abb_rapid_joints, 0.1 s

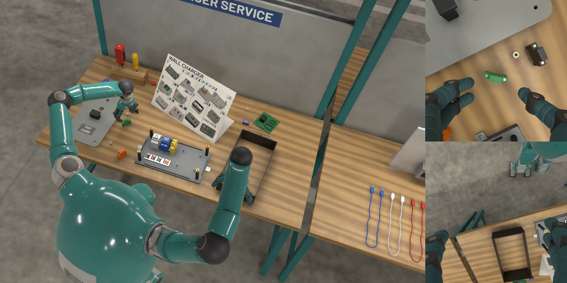R joints 25 146 4 105 -31 94 109, 285 -338 415, 0 0 -100, 0 100 0, 126, tips 0 -75 146, 12 74 147, -12 74 147. L joints 88 73 -84 86 -90 79 16, 520 387 95, 5 14 -99, 96 -28 0, 60, tips 0 39 145, 12 -38 147, -12 -38 146. Torso joints 480. Base. Camera -414 -576 1737, 52 26 -81, 54 -84 8
T_ROB_R: MoveAbsJ [24.6,146.4,4.3,105.5,-30.8,93.5,109.2], vmax, fine, tool0;
T_ROB_R: g_MoveTo 126.1;
T_ROB_R: Set_thumb [0.0,-74.9,145.6];
T_ROB_R: Set_index [11.5,73.6,146.7];
T_ROB_R: Set_middle [-11.5,73.6,146.7];
T_ROB_L: MoveAbsJ [87.9,73.2,-84.4,86.4,-89.7,79.4,16.3], vmax, fine, tool0;
T_ROB_L: g_MoveTo 59.7;
T_ROB_L: Set_thumb [0.0,38.8,145.2];
T_ROB_L: Set_index [11.5,-37.8,146.7];
T_ROB_L: Set_middle [-11.5,-38.1,146.4];
Set_torso [479.5];
Set_base [0.0,0.0,0.0];

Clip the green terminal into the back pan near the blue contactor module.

T_ROB_L: MoveAbsJ [85.7,73.9,-82.0,81.1,-82.7,78.4,10.4], vmax, fine, tool0;
T_ROB_L: g_MoveTo 60.4;
T_ROB_L: Set_thumb [0.0,39.6,145.3];
T_ROB_L: Set_index [11.5,-38.2,146.8];
T_ROB_L: Set_middle [-11.5,-38.4,146.4];
Set_base [0.1,0.1,0.0];
